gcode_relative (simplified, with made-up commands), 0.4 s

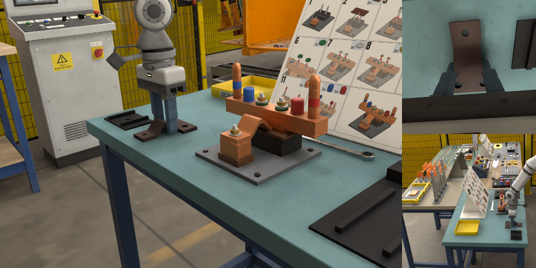R 498 -135 867, 0 0 -100, -19 98 0, 38. Base. Camera 253 -817 1120, 40 84 -36, 89 -45 -6

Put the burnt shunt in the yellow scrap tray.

G91 G1 X5.0 Y2.2 Z13.5 A0.0 B0.0 C0.0 S0.3
